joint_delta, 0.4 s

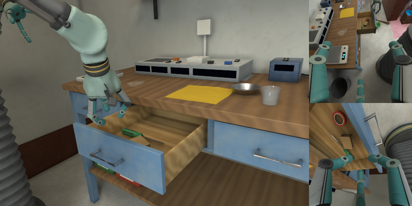R joints 24 106 -60 97 -62 47 17, 321 -580 164, 31 25 -92, -56 83 4, 43, tips 0 -30 146, 26 15 145, -25 15 146. L joints 69 35 -29 116 -115 111 -112, 441 74 441, 10 -75 -65, -91 -33 25, 142, tips 0 82 147, 71 -41 147, -71 -41 147. Torso joints 297. Camera -47 -1042 380, 74 59 -32, 61 -79 -6

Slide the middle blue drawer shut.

R635591213594670331355498t500500501i500501501m499501501 L501499499499499500500500
